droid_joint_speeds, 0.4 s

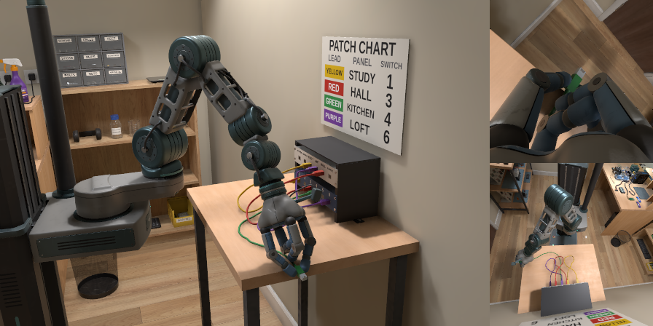R joints -7 48 22 125 16 4 127, 496 -330 860, 17 -50 -85, -98 -16 -10, 8, tips 0 -13 159, -15 0 129, 0 14 160, 23 0 97. Torso joints 562. Base. Camera 233 -1149 1372, 18 94 -30, 98 -20 -4

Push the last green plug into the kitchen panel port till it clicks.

[0.00, 0.00, 0.00, 0.00, 0.00, 0.00, 0.00, 1.00, 0.000, 0.006, -0.010, 0.000, 0.000, 0.000, 0.000, -0.006, -0.004, 0.000, 0.000, 0.000, 0.000, 0.000, 0.000, 0.000]
